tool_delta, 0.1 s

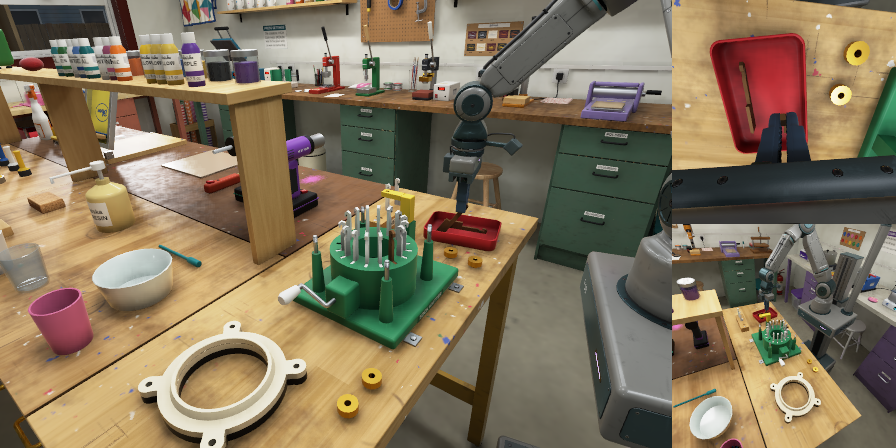R 263 364 799, 0 100 0, -46 0 -89, 5. Camera 1312, -2 44 90, 100 4 0

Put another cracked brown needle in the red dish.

R523500525500500500502
